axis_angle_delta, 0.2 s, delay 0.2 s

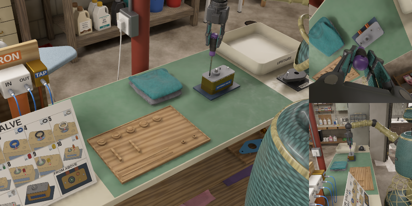R 730 -326 263, -2 3 -100, -85 -52 0, 31. Base. Camera -243 816 1043, 61 -52 -60, -63 -77 3

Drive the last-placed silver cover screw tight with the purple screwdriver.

position: 0.2 0.1 0.2; rotation: 0.00 0.00 1.00 48.3; gripper: 2.2
base: 0.0 0.0 0.0
